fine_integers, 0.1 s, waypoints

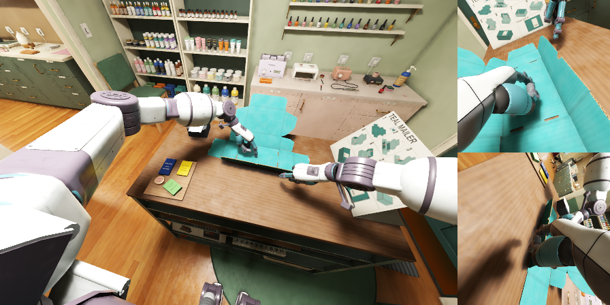R 549 -200 74, 47 -12 -87, 14 99 -6, 0, tips 45 96 117, 40 136 150, 8 50 80. L 688 87 14, -21 2 -98, -9 100 4, 0, tips 45 -96 117, 40 -136 150, 7 -50 80. Base. Head 14 49. Camera 110 20 661, 64 16 -75, 25 -97 0
54859,-19975,7363,1673,26318,-1295,0,4469,9601,11726,3986,13564,14972,779,4975,8022,68849,8703,1425,1307,-29294,-389,0,4461,-9598,11700,3981,-13594,14953,735,-4955,7984,0,0,0,2505,8482

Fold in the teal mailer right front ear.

55191,-22710,6587,1785,28262,-1522,0,4416,9576,11689,3987,13562,14975,779,4980,8018,68801,8846,795,1225,-29290,-854,0,4465,-9592,11696,3904,-13093,15098,732,-4957,7975,-3,17,0,2485,8464
